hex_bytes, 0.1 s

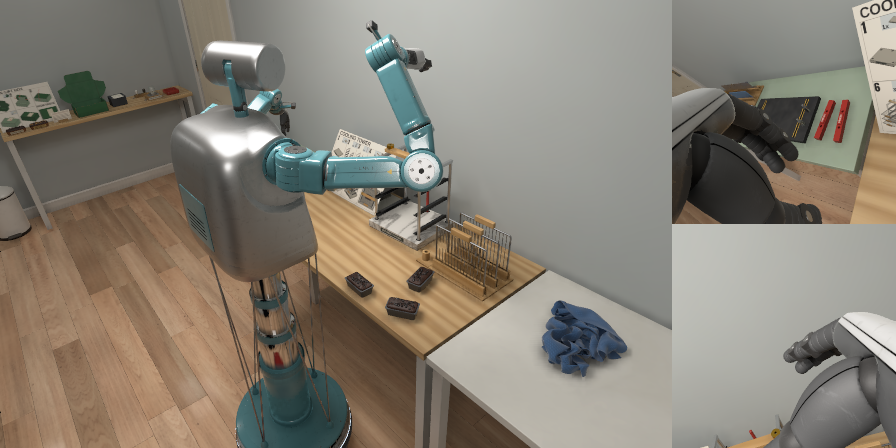R 152 322 1307, -20 49 85, 97 -1 24, 96, tips 15 -12 123, 21 106 124, 4 106 125. L -277 714 1954, 1 100 0, -4 0 -100, 40, tips 16 -19 125, 23 -74 125, 6 -74 125. Base. Camera 1871, -4 52 85, 100 8 0

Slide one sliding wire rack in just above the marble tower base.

80080080080080080000080080080080080080080080080080080080080080080095C8008008008008008008008008008117DD896
